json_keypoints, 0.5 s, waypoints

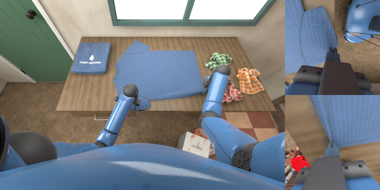R 558 -423 832, 0 0 -100, 100 6 0, 4. L 410 76 836, 0 0 -100, -99 15 0, 3. Base. Camera 95 2 1605, 47 2 -88, 4 -100 0
{"right": {"points": [557.4, -422.5, 952.1, 546.0, -423.4, 832.0, 569.6, -422.0, 832.1]}, "left": {"points": [409.6, 75.8, 955.6, 398.4, 77.9, 835.6, 421.5, 74.5, 835.6]}, "base": [0.0, 0.0, 0.000]}

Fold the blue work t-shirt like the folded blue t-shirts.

{"right": {"points": [516.1, -423.9, 955.4, 505.3, -424.7, 835.3, 527.4, -423.4, 835.4]}, "left": {"points": [368.7, 73.7, 960.5, 356.8, 75.7, 840.6, 379.2, 72.5, 840.4]}}
